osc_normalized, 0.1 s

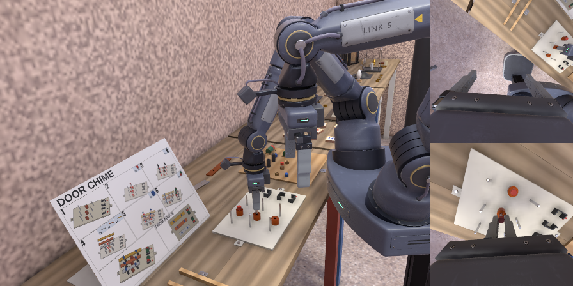R 407 -42 55, -1 0 -100, 1 -100 0, 12. L 350 304 358, 0 0 -100, 0 -100 0, 110. Base. Camera 464 883 651, 5 -92 -38, -100 -2 -9

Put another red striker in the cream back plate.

[-0.003, 0.000, -0.031, 0.000, 0.000, 0.000, 0.99, 0.000, 0.000, 0.000, 0.000, 0.000, 0.000, -1.00, 0.000, 0.000, 0.000]
